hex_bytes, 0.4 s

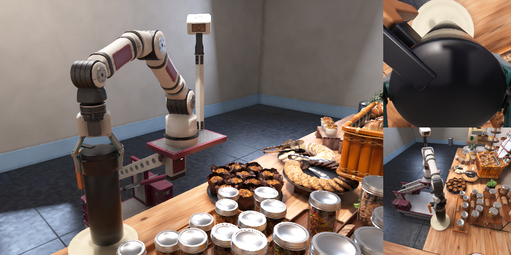R -253 341 758, 1 100 0, 97 0 26, 93. Camera 608, 0 30 95, 100 1 0

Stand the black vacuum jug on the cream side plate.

7D97B7964800800800611
